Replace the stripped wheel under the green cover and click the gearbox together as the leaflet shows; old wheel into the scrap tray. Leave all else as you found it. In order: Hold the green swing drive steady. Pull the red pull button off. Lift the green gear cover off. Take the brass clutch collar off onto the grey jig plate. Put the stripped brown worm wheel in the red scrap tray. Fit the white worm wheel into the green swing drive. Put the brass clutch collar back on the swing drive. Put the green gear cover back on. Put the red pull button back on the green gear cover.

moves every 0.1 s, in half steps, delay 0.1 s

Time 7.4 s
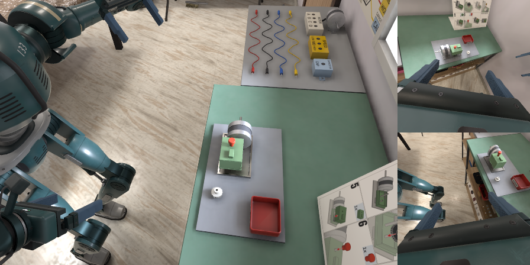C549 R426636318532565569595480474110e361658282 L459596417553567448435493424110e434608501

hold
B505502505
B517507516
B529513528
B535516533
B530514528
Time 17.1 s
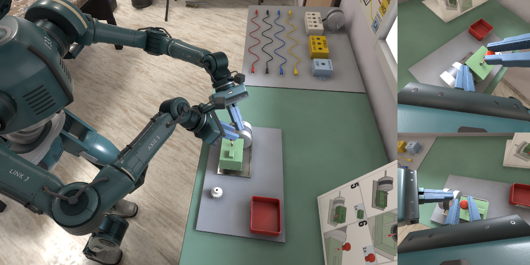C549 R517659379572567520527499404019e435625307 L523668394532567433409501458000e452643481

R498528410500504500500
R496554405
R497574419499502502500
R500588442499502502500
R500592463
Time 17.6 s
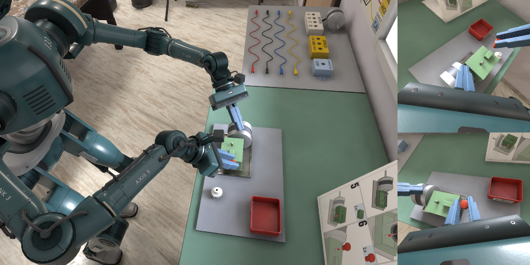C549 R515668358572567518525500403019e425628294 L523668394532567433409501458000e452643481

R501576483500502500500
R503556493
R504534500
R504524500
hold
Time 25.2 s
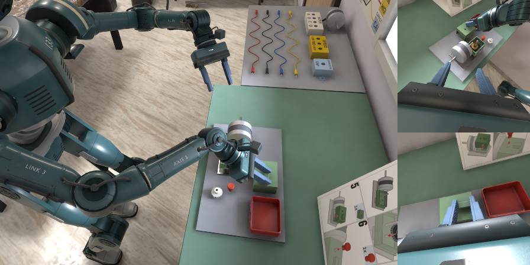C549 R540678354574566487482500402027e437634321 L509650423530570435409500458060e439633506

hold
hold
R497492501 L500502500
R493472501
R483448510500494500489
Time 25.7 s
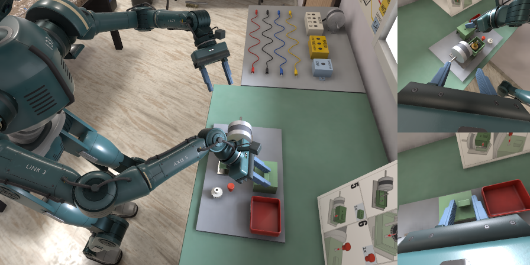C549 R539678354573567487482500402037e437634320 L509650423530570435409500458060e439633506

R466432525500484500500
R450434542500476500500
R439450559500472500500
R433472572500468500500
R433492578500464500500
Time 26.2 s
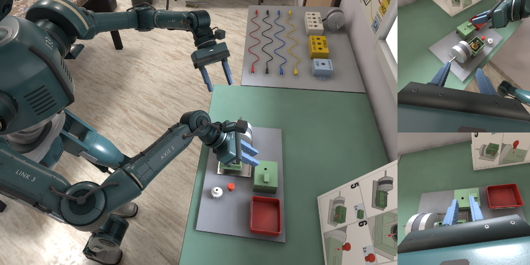C549 R527662365575567501501500400026e434629309 L509650423530570435409500458060e439633506

R445516570502466501500
R465536557502472501500
R483544536500480500500
R497540518500490500500
R504532506500496500500
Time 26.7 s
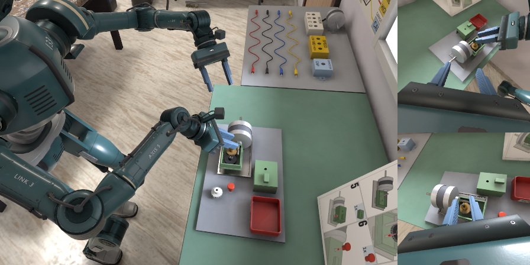C549 R517669380572567519526500403026e433633309 L509650423530570435409500458060e439633506

R506520502
R504510502
R502504501
hold
hold
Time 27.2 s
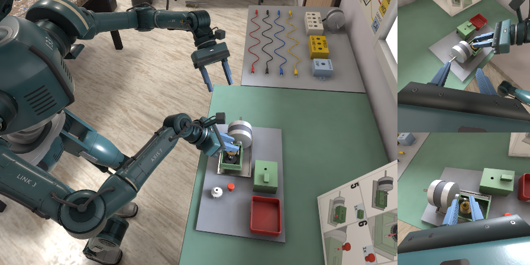C549 R518673381572567520527500404026e433635310 L509650423530570435409500458060e439633506

hold
hold
R498500499
R496496500
hold
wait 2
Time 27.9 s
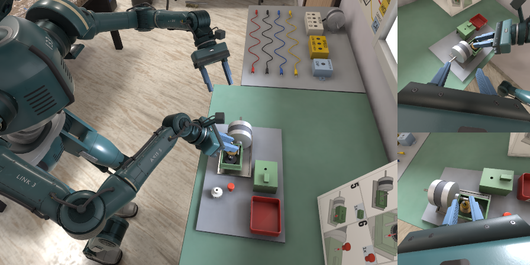C549 R517673380572567520527500404026e433635310 L509650423530570435409500458060e439633506

R500500500500500500474
hold
hold
hold
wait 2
R500492500
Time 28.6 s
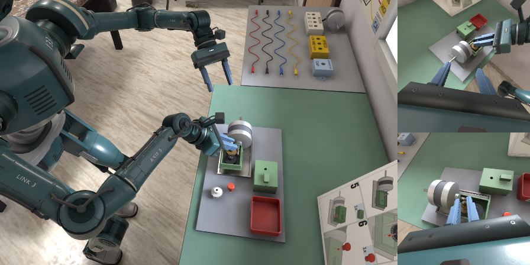C549 R517672380572567520527500404015e433634310 L509650423530570435409500458060e439633506

R500478500
R500460500
R500450500
R501454492
R501470477500502500500
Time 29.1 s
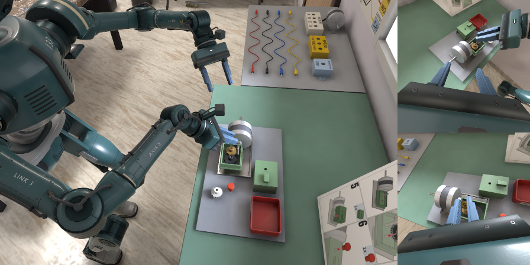C549 R517664380572567520527500404015e434631309 L509650423530570435409500458060e439633506

R501496455500504500500
R502520432500504500500
R500538416500504500500
R501550409500504500500
R500554411500504500500
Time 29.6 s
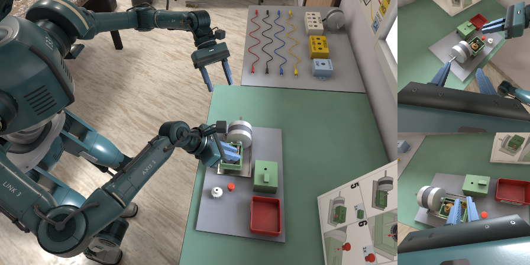C549 R517667364572567518524500403015e429630300 L509650423530570435409500458060e439633506

R501558414500506500500
R501560418500506500500
R499560428
R499552445500504500500
R499542467
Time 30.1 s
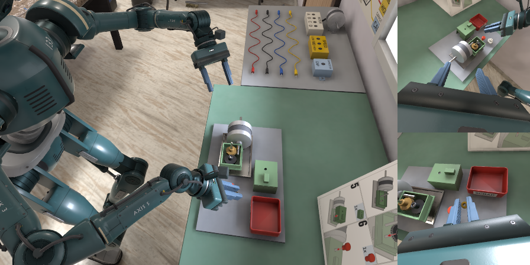C549 R517682342573567515520500402015e419635290 L509650423530570435409500458060e439633506

R501530487
R501520498
R500512500
hold
R500504500
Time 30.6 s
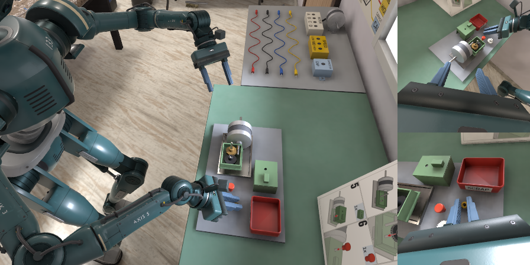C549 R517688339573566514519500402015e417638290 L509650423530570435409500458060e439633506

hold
hold
R500504500499500502511
hold
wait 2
R498488499
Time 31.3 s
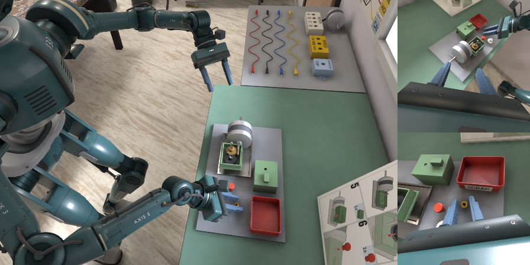C549 R517689339573567514519500402026e417638290 L509650423530570435409500458060e439633506

R492470499
R488450508
R486436533500498500500
R489430558500496500500
R490438580500494500500
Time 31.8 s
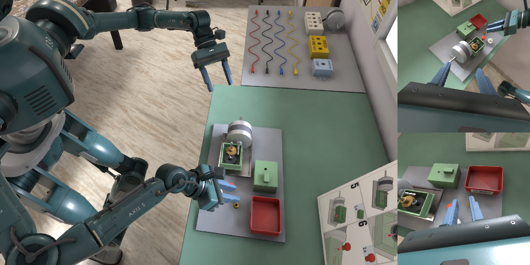C549 R514675346573567515520500402026e418633288 L509650423530570435409500458060e439633506

R493448595500494500500
R496456602500494500500
R502466600500496500500
R504480599500496500500
R507498583500494500500
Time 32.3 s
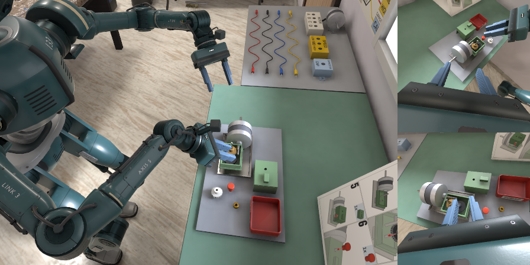C549 R514665370572567518525500403026e428630299 L509650423530570435409500458060e439633506

R508522553
R509538525
R510542508
R510536502
R507524503
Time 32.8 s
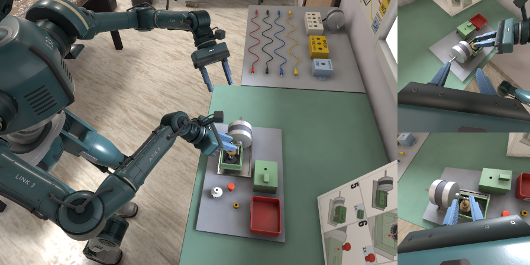C549 R516672380572567520527500404026e433634309 L509650423530570435409500458060e439633506

R504514502
hold
hold
hold
R500500500500500500474
hold
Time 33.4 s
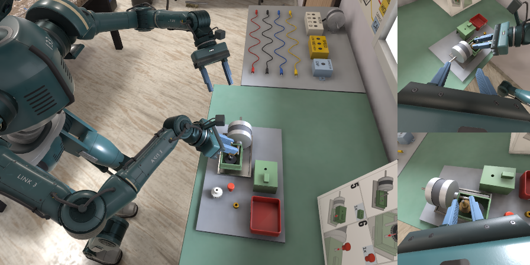C549 R517675381572567520527500404025e432635310 L509650423530570435409500458060e439633506

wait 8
R499500502
hold
hold
R499484502
R499466502
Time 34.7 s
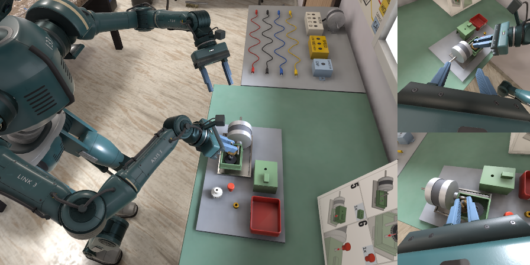C549 R517675380572567520527500404015e432635310 L509650423530570435409500458060e439633506

R500448500
R500438500
R500438500
R502444496
R507462483
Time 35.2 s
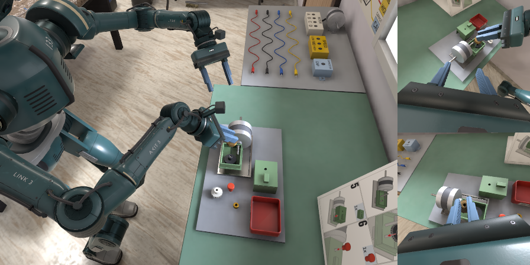C549 R517660381572567520527500404015e434627308 L509650423530570435409500458060e439633506

R515484465500504500500
R525506441
R531522420500506500500
R535534411
R534538412500504500500
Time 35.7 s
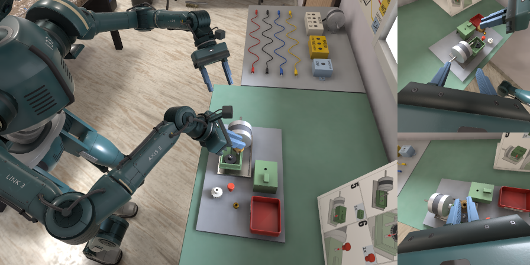C549 R523660366572567517523500403015e431627301 L509650423530570435409500458060e439633506

R533542414500506500500
R531546415500506500500
R532548414500504500500
R533548416500504500500
R529548425500504500500
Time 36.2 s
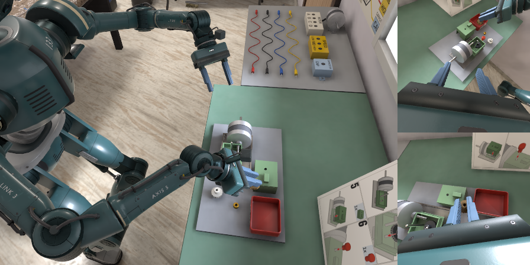C549 R531670345573567515520500402015e427629297 L509650423530570435409500458060e439633506

R523544438500504500500
R515538459498504499500
R510530476498504499500
R505520489
R501514498
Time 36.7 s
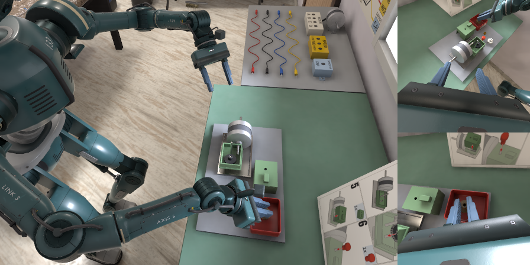C549 R537682330573567512516500401015e427633299 L509650423530570435409500458060e439633506

R499508502
hold
hold
R499506502502500501510
R499506502502500501509
hold
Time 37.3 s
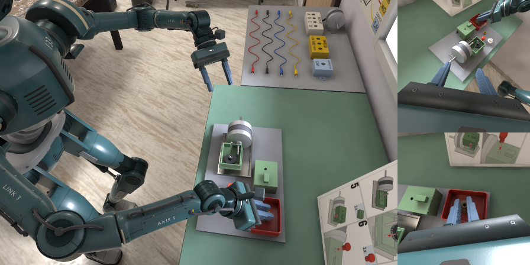C549 R537683330574567512516500401016e427634299 L509650423530570435409500458060e439633506

hold
R496488498
R492468499
R477454503500500500507
R456450516499498502500
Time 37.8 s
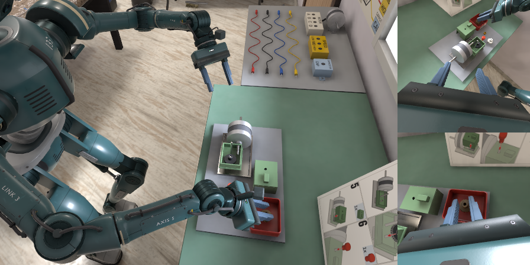C549 R536680330573567512516500401024e426633297 L509650423530570435409500458060e439633506

R438460530499496502500
R421476545500496500500
R411496554500496500500
R410510556499494502500
R419524553
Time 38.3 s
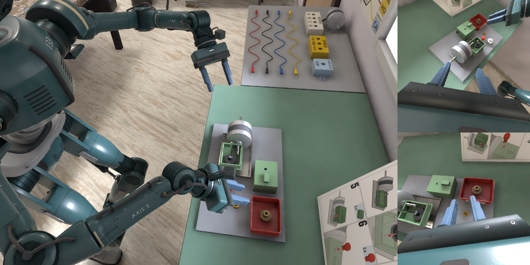C549 R515672340573567514519500402031e416632286 L509650423530570435409500458060e439633506

R434536549499496502500
R457542536
R486540518502498501500
R501532507502498501500
R506522502
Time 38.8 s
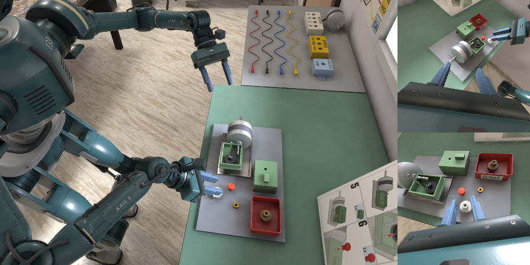C549 R504682350572568516522500402031e413638286 L509650423530570435409500458060e439633506

R504512502
R502506501
hold
hold
hold
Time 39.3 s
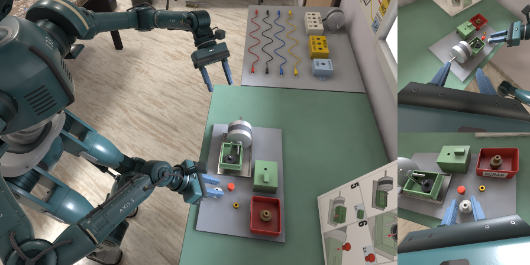C549 R504684350571568517522500403031e414638287 L509650423530570435409500458060e439633506

R499500497
R497500497500500500469
hold
R498500499
hold
hold
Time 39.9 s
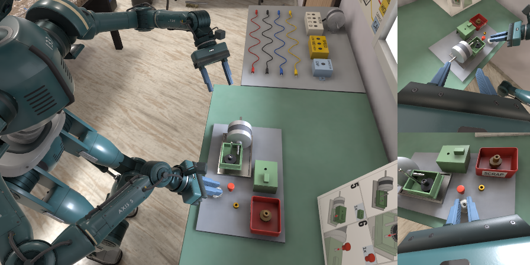C549 R504684350571568517522500403015e413638287 L509650423530570435409500458060e439633506

hold
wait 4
R500474500
R501448503
R509432519
R518428540500498500500
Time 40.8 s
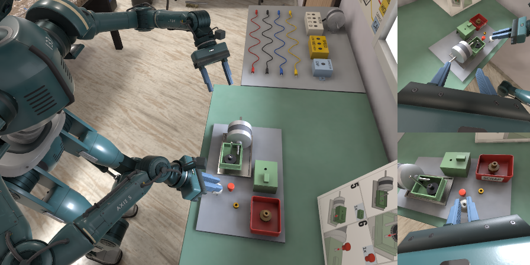C549 R504677350571568516522500402015e414636286 L509650423530570435409500458060e439633506

R526432563500496500500
R532442578500496500500
R536452586500496500500
R537462589
R532472578500498500500
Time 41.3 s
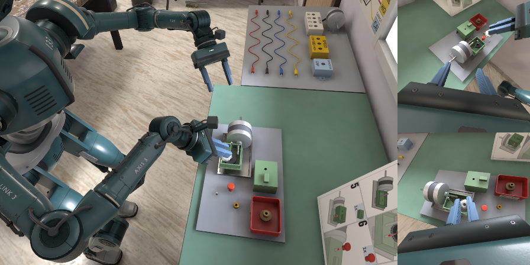C549 R512661369571568519525500403015e427629297 L509650423530570435409500458060e439633506

R524484562500496500500
R514500534
R505512513
R501516503
R500516500
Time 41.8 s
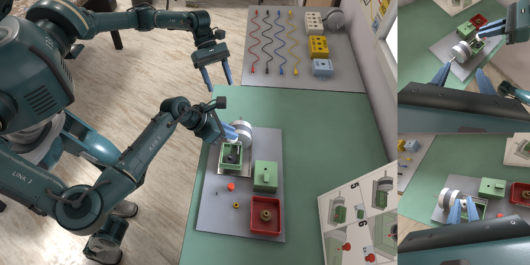C549 R517660381570568520527500404015e435628309 L509650423530570435409500458060e439633506

R500516500
R500512500
R500506500
hold
hold
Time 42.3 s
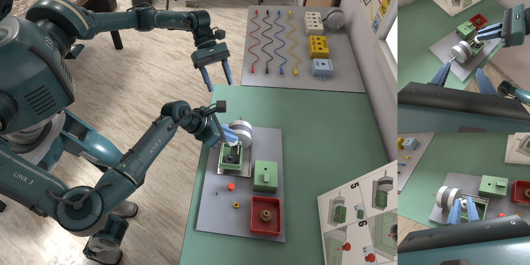C549 R517663381570568520527500404015e434630309 L509650423530570435409500458060e439633506

R500522500
R498542499
R500550500
R500544500
R499534502
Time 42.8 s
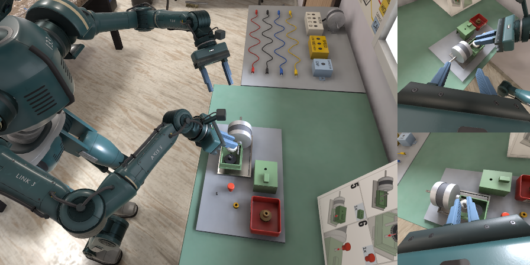C549 R517671380570568520527500404015e433633310 L509650423530570435409500458060e439633506

R500524500
R500512500
hold
hold
R500502500500500500510
R500502500500500500509
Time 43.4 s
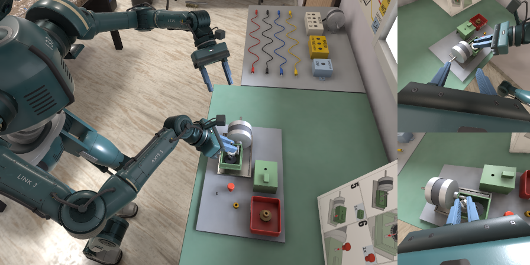C549 R517675381570568520527500404015e432636310 L509650423530570435409500458060e439633506

hold
hold
R496488498
R492466499
R488452493
